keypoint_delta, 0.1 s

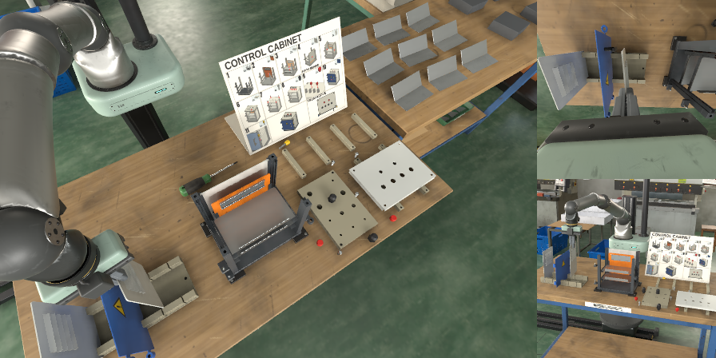R -264 511 72, -1 100 -1, 79 1 62, 1. Base. Camera 750, 2 88 47, 100 -2 0

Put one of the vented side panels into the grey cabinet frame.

R498469525508499498494499499 B500500500
